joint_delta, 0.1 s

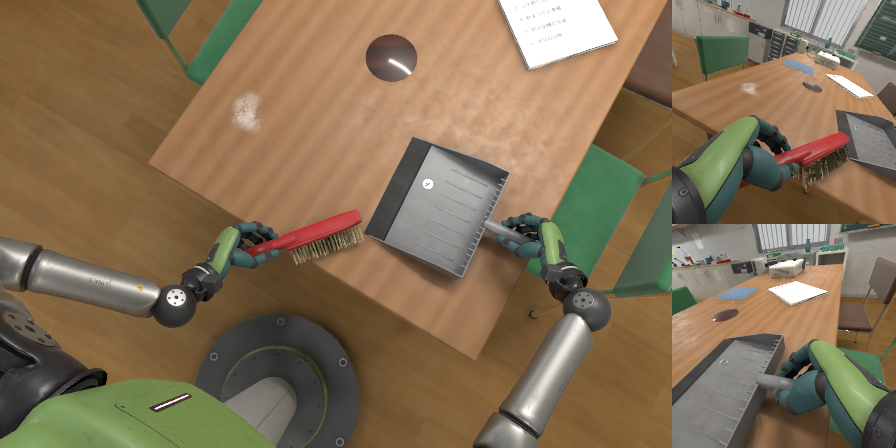R joints 30 21 -12 58 74 -57 -13, 640 -203 791, -10 67 -73, 99 16 1, 15, tips 15 31 124, 19 61 126, 3 61 126, -13 54 122, -28 54 109. L joints -2 54 -65 126 -45 -61 159, 349 158 802, 53 -59 -61, -73 -69 3, 15, tips 19 -31 124, 21 -63 125, 5 -59 124, -12 -47 116, -21 -34 96. Camera 290 -46 1798, 16 12 -98, 58 -82 -1

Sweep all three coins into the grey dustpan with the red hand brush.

R499501497503494503501485t500536484i500474488m501485492r501495497l499499500 L546585529461548655524485t498464483i499519493m500510496r500501499l505503496
